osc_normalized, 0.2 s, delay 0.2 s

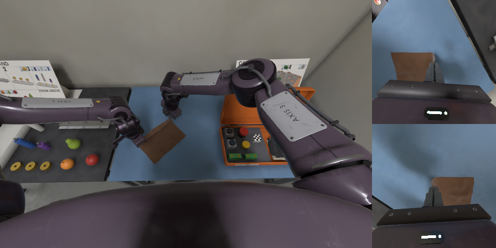R 565 63 89, 14 12 -98, -74 -64 -19, 2. L 423 229 89, 14 12 -98, 75 64 19, 2. Base. Head -3 58. Camera 125 -1 721, 52 -3 -85, -5 -100 0

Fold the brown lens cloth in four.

[-0.078, -0.064, -0.036, -0.023, 0.024, 0.004, 1.00, -0.082, -0.067, -0.033, -0.024, 0.026, 0.006, 0.99, 0.000, 0.000, 0.000, 0.000, 0.000]
